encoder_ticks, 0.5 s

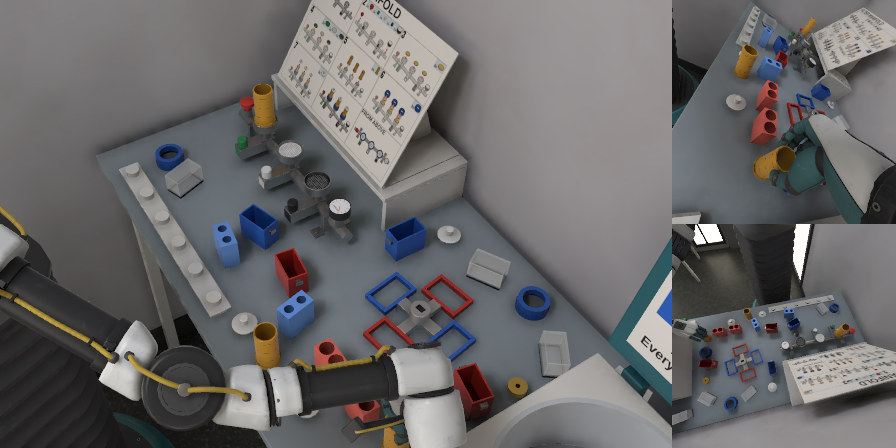R joints 21 60 46 92 -84 -90, 346 -624 95, 0 0 -100, 65 76 0, 34, tips 15 21 125, 21 70 126, 4 71 125, -12 64 122, -28 66 109. Torso joints 424. Base. Camera -158 -914 1186, 52 42 -74, 63 -77 0
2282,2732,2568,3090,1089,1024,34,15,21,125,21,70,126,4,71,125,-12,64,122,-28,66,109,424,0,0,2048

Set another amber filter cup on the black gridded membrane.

2115,2883,2869,3246,1217,1308,19,16,33,122,21,62,125,4,67,124,-12,64,122,-28,66,109,424,0,0,2048
